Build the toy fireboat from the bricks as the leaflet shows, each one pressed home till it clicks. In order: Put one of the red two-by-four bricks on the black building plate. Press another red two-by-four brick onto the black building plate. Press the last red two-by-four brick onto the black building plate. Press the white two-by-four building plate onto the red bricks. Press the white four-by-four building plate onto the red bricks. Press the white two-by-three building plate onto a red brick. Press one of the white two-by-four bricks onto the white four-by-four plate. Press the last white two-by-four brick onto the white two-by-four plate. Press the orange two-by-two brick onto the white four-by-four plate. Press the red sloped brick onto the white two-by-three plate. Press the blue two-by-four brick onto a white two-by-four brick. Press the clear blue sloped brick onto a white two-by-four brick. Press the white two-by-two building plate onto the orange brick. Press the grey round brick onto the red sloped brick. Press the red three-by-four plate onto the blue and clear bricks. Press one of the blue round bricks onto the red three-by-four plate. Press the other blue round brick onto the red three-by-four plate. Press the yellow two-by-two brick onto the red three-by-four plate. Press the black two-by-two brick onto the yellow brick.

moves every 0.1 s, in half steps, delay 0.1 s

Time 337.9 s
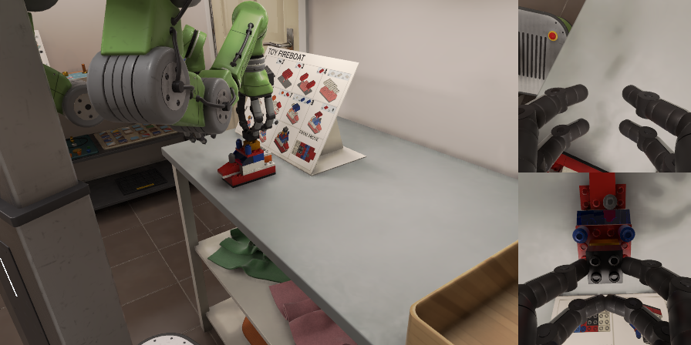C526 R494588489499600500450500587025t518480646i518521647m482505641r482495641e471550420 L455600517500600500548500588030t519523646i518477646m482478646r482523646e397559471

R498502498i502462481e500500498
R500502498i502462481e500502500
R500504498i502462481e500504500
R500504498i502462481e500504500
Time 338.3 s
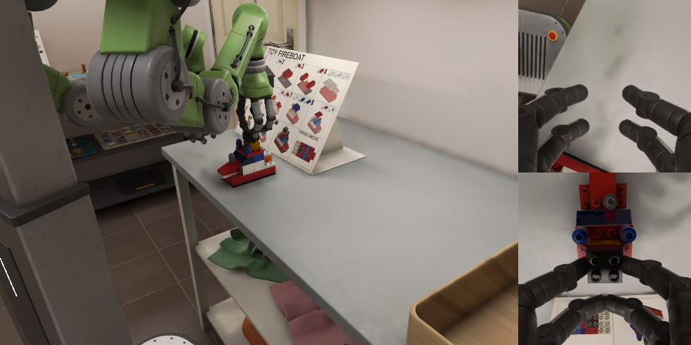C526 R494589489500600500450500587025t518480646i518521647m482505641r482495641e471550420 L455600517500600500548500588030t519523646i518477646m482478646r482523646e397559471

Ri502462481e500502500
R498502498i502462481
Ri502462481
Ri502462481
Ri502462481
R498508498i502462481
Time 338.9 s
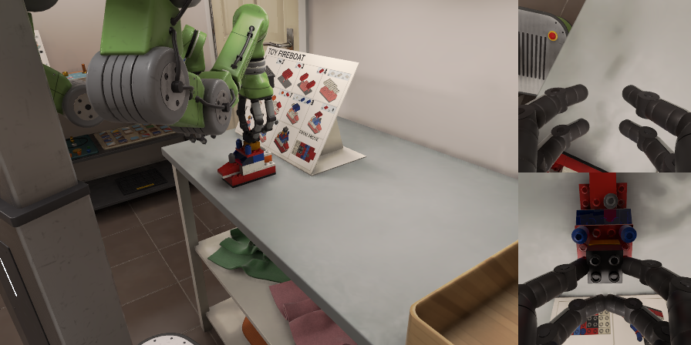C526 R494589489500600500450500587025t518480646i518521647m482505641r482495641e471550420 L455600517500600500548500588030t519523646i518477646m482478646r482523646e397559471

R497512496i502462481e499504494
R497516496i503463481e497502492
R497518496i503462481e497504492
R497520494i503463481e497510492
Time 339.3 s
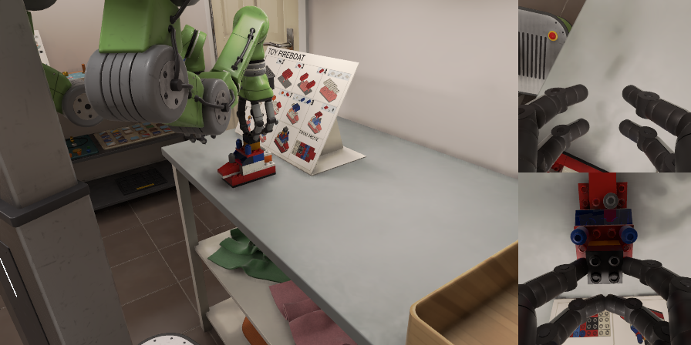C526 R494590489500600500450499587025t518480646i518521646m482505641r482495641e471550420 L455600517500600500548500588030t519523646i518477646m482478646r482523646e397558471

R497524494i503463481e497514492
Re497514492
hold
hold
R497518494t500520492i500471488m500486492r500514492
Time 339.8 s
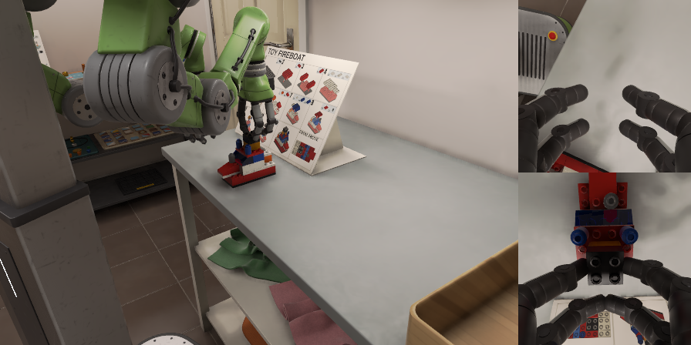C526 R494590489499600501450499587024t518481646i518521646m482505641r482495641e471550419 L455600517500600500548500588030t519523646i518477646m482478646r482523646e397559471

R497512496t500507498i500489497m500495498r500505498
R498508498t500499500i500500501m500501500r500499500
R498504498t500499500i500501500m500501500r500499500
R498500498t500499500i500501500m500501500r500499500
R500494498t500498500i500501500m500502500r500498500
